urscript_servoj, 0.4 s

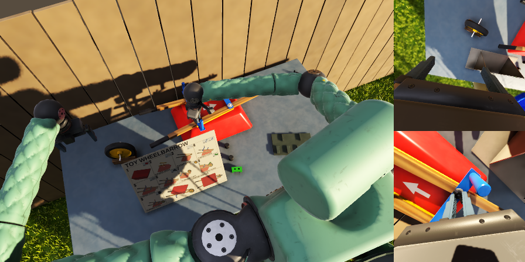R joints 63 18 -81 96 -117 92 25, 706 109 159, 1 0 -100, -78 63 -1, 15. L joints 87 85 -85 111 90 -92 26, 628 602 403, 0 0 -100, 0 -100 0, 110. Torso joints 792. Base. Camera -5 283 1303, 49 -11 -87, -35 -93 -8
servoj([1.0964, 0.3078, -1.4161, 1.6784, -2.0333, 1.6142, 0.4342]) # right
rq_move(221) # right
servoj([1.5129, 1.4879, -1.4748, 1.9375, 1.5730, -1.6046, 0.4493]) # left
rq_move(0) # left
set_torso([0.792])
set_base([0.000, 0.000, 0.0000])

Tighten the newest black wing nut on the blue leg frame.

servoj([1.0053, 0.2901, -1.3039, 1.6792, -2.1112, 1.6951, 1.1652]) # right
rq_move(255) # right
servoj([1.5125, 1.4896, -1.4750, 1.9377, 1.5733, -1.6033, 0.4478]) # left
